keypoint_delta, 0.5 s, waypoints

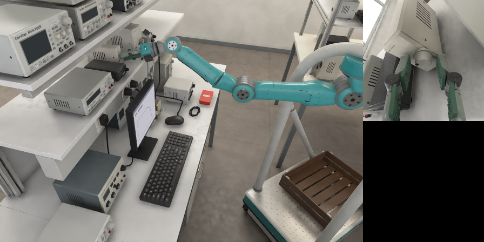R -254 529 1115, -97 24 -5, 14 70 70, 36. Camera 1842, 2 64 77, 100 -2 0

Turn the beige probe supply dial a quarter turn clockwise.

R570491470497512511502491537
